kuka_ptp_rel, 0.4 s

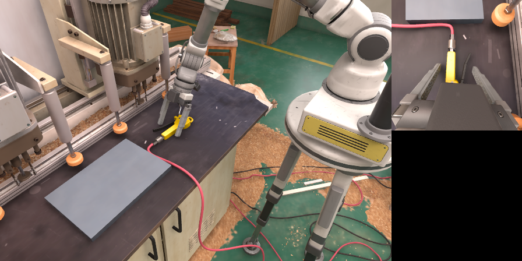R joints -18 58 -2 102 -106 -27 45, 489 244 20, 6 46 -89, 99 -13 0, 80. Torso joints 405. Camera -55 821 689, 45 -60 -66, -80 -60 0

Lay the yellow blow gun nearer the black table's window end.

PTP_REL {A1 1.77, A2 -0.39, A3 -0.09, A4 1.24, A5 0.15, A6 -0.52, A7 -2.34}
